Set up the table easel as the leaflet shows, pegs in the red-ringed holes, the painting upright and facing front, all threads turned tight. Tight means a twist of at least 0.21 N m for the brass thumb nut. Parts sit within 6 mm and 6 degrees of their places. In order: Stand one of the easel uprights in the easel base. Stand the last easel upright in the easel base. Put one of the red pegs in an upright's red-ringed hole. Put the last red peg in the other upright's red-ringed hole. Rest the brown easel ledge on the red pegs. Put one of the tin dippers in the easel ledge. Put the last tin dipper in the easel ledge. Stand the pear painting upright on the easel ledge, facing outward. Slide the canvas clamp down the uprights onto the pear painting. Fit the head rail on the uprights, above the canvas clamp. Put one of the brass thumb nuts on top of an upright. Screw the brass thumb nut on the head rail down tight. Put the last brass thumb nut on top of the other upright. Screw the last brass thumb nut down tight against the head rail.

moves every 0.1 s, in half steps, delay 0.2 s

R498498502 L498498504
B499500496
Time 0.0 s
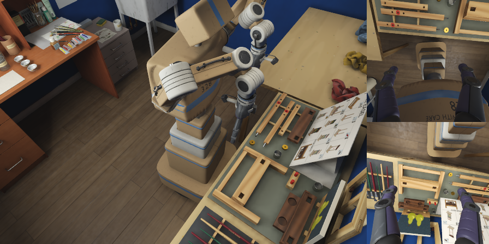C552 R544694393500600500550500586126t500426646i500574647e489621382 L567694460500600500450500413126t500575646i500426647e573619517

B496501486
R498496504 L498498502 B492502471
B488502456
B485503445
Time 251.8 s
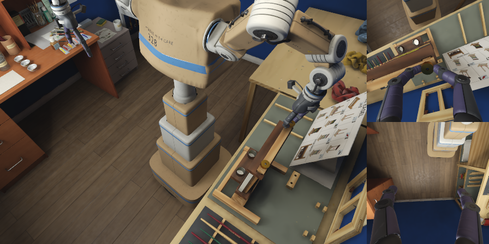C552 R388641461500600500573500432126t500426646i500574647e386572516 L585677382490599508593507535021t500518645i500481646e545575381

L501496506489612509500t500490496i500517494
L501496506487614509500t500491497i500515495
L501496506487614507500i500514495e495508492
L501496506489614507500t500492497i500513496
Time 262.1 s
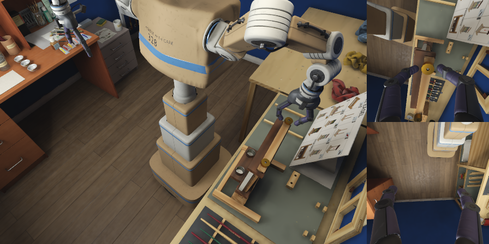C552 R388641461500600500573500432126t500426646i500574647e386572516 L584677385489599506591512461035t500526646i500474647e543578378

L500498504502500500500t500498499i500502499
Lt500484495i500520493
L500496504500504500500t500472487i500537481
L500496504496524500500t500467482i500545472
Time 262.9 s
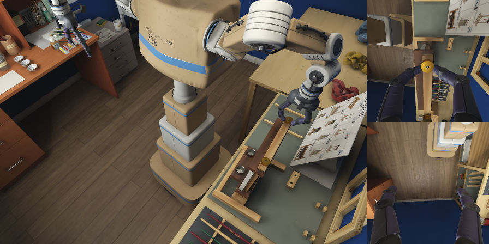C552 R388642461500600500573500432126t500426646i500574647e386572516 L583677385489599507581512443016t500516644i500484645e543578377

Lt500476487i500534478
Lt500484493i500522488
Lt500490496i500515493
Lt500495499i500508497
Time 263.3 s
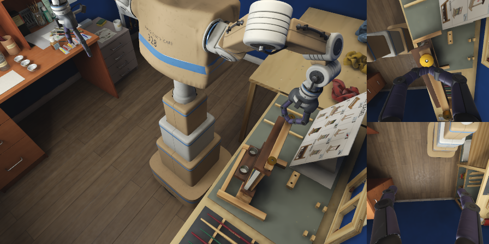C552 R388641461500600500573500432126t500426646i500574647e386572516 L584677385489599507566512426000t500507641i500496640e543579377

Lt500497499i500505498
Lt500502501i500499501
Lt500512503i500487504
Lt500518503i500479504
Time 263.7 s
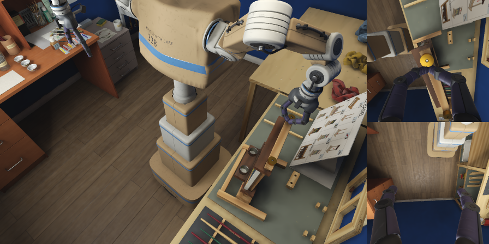C552 R388642461500600500573500432126t500426646i500574647e386572516 L583677385489599507566512426000t500508643i500496642e543579377

Lt500516502i500477504
Lt500510501i500479503
Li500492501
Li500498500
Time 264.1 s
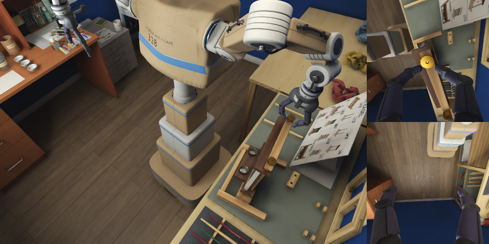C552 R388641461500600500573500432126t500426646i500574647e386572516 L584677386489599507566512426035t500526646i500474646e543579377

Li500502500
hold
hold
L505496508498500500500
L507496513
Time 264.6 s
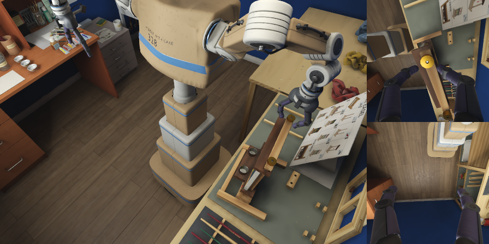C552 R388642461500600500573500432126t500426646i500574647e386572516 L584677385489599507566512426038t500527646i500473647e543579377

L512496517
L514498517
L512498515
L509498513
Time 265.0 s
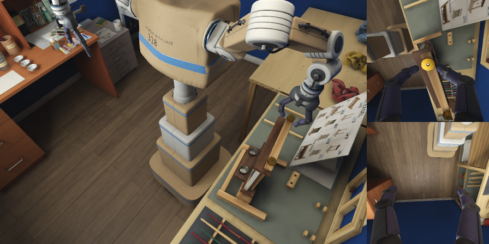C552 R388641461500600500573500432126t500426646i500574647e386572516 L585677387489599506566512426038t500527646i500473647e545579378

hold
hold
L500496504
L500496504498500500500
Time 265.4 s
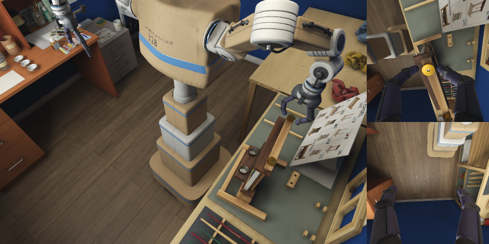C552 R388641461500600500573500432126t500426646i500574647e386572516 L587677389489599506566512426038t500527646i500473647e547579378

hold
hold
L498498502t500494500i500506500
L498498500t500497499i500505499
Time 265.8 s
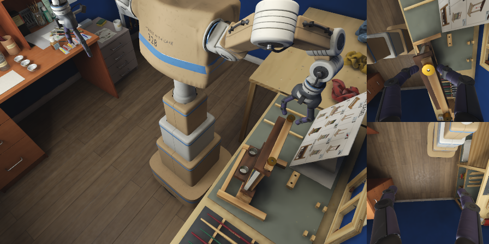C552 R388641461500600500573500432126t500426646i500574647e386572516 L587677389489599506566511426038t500527646i500473647e547579378

Lt500486496i500520493
L500496502t500495500i500505500
Lt500498501i500502501
Lt500492497i500513496
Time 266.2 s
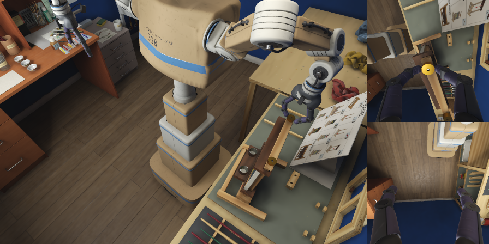C552 R388641461500600500573500432126t500426646i500574647e386572516 L587677389489599506566511426022t500520645i500482645e547579378

Lt500480491i500532484
Lt500470483i500543472
L500498502498506500500t500471484i500541473
L500496502498512500500t500469484i500542473
L500496504498514500500t500470484
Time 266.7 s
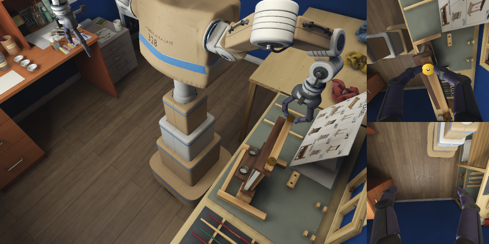C552 R388641461500600500573500432126t500426646i500574647e386572516 L587677388489599505565511425019t500519644i500483645e547579378

L500496504498514500500
hold
hold
L500496504500502500500
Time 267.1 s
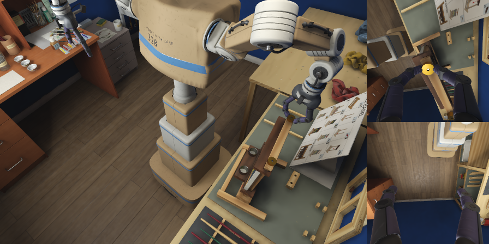C552 R388641461500600500573500432126t500426646i500574647e386572516 L587677389489599505559511420019t500518644i500483645e547579378

hold
L500496502500504500500
L500496502498512500500
L500496504496518500500
L498496504498514500500
hold
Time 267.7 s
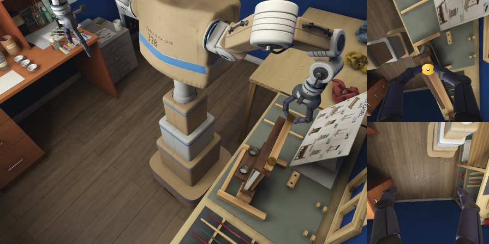C552 R388641461500600500573500432126t500426646i500574647e386572516 L587677388489599506557511419019t500518644i500483645e546579378

hold
hold
L500496502498504500500t500484493i500524489
Lt500499500i500501500
Lt500502500i500498500
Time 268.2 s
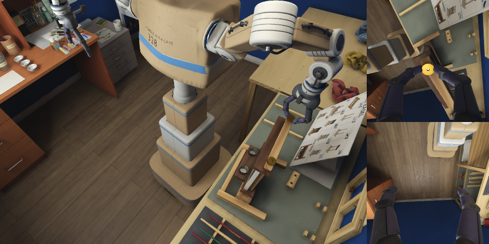C552 R388641461500600500573500432126t500426646i500574647e386572516 L587677389490599506553510416020t500519644i500483645e546579377

Lt500504500i500496500
Lt500507500i500493500
L500494504t500508501i500492501
L502478504t500505501i500494501
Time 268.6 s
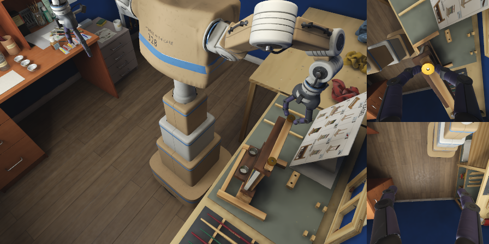C552 R388641461500600500573500432126t500426646i500574647e386572516 L587677388490599505552510415029t500523645i500478646e546579377

L504458502
L504440500
L498428498
L474428497
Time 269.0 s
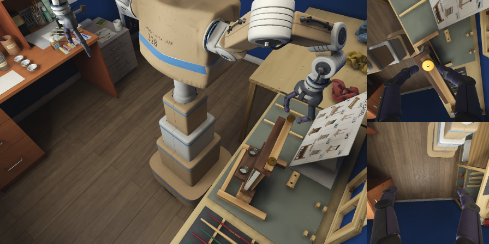C552 R388641461500600500573500432126t500426646i500574647e386572516 L587670388490599505552510415039t500528646i500473646e544576380

L449436497
L435440496
L435442496
L450454499
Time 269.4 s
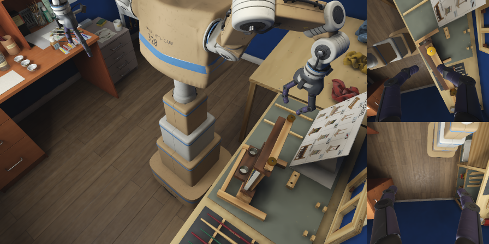C552 R388642461500600500573500432126t500426646i500574647e386572515 L579656387490599505552509415039t500528646i500473646e531570386

L468468501
L484482502
hold
hold
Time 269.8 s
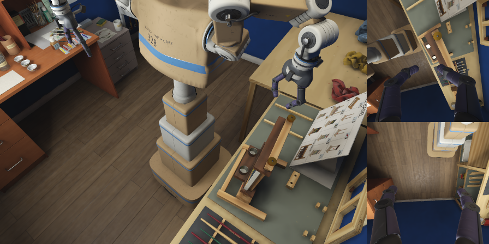C552 R388642461500600500573500432126t500426646i500574647e386572516 L571649386490599505552510415039t500528646i500473646e523567391

hold
hold
hold
hold
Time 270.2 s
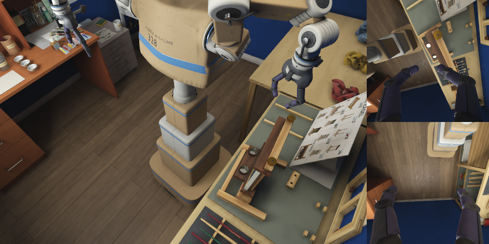C552 R388641461500600500573500432126t500426646i500574647e386572516 L571650386490599505552510415039t500528646i500473647e523567391

hold
hold
hold
hold
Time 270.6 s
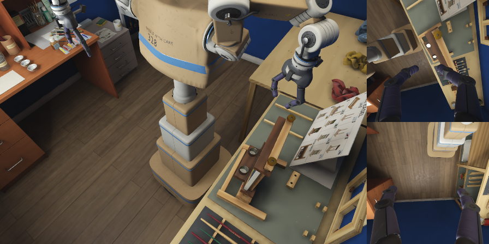C552 R388641461500600500573500432126t500426646i500574647e386572516 L571650386490599505552510415039t500528646i500473647e523567391

hold
hold
hold
hold
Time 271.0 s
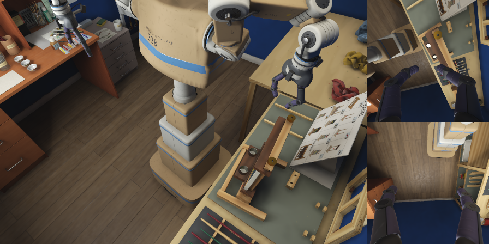C552 R388641461500600500573500432126t500426646i500574647e386572516 L571650386490599505552510415039t500528646i500473647e523567391

done
